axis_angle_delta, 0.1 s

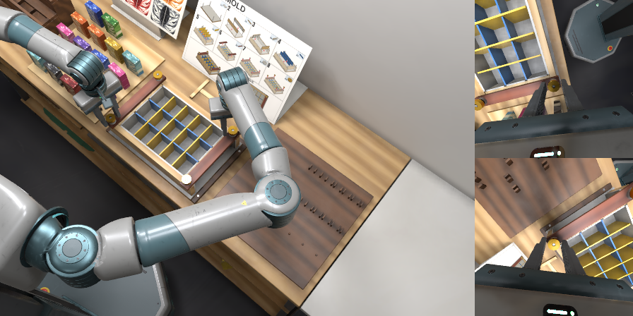R 622 -302 117, 0 0 -100, -59 81 0, 39. L 482 52 117, -1 0 -100, -95 32 0, 38. Camera 45 -619 1379, 36 19 -91, 47 -88 0

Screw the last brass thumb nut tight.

right position: 0.1 0.0 0.0; rotation: 0.00 0.00 -1.00 17.5; gripper: 1.6
left position: 0.0 0.1 -0.1; rotation: -0.02 -0.01 -1.00 17.5; gripper: 1.6
